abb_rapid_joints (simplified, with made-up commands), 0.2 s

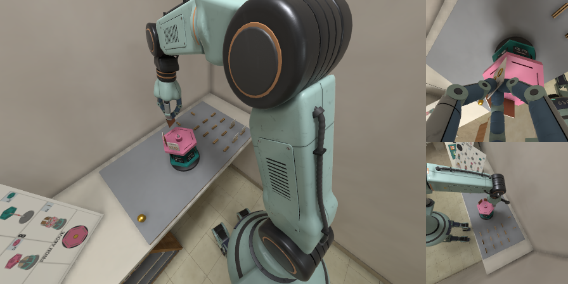R joints -10 16 84 10 71 151, 487 133 1104, -3 19 -98, -81 -58 -9, 0, tips 0 -9 147, 7 4 146, -6 4 146. Torso joints 259. Base. Camera 38 176 1498, 52 -27 -81, -46 -89 0
MoveAbsJ [-10.0,16.4,83.8,10.2,71.4,150.7], v10, fine, tool0;
g_MoveTo 0.0;
Set_thumb [0.0,-8.9,146.6];
Set_index [6.6,4.4,146.0];
Set_middle [-5.8,4.3,146.3];
Set_torso [258.9];
Set_base [0.0,0.0,0.0];

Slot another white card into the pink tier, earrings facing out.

MoveAbsJ [-11.1,15.8,85.4,11.9,71.1,163.4], v100, fine, tool0;
Set_thumb [0.0,-1.7,142.7];
Set_index [-0.3,0.2,141.9];
Set_middle [2.1,-1.5,141.2];
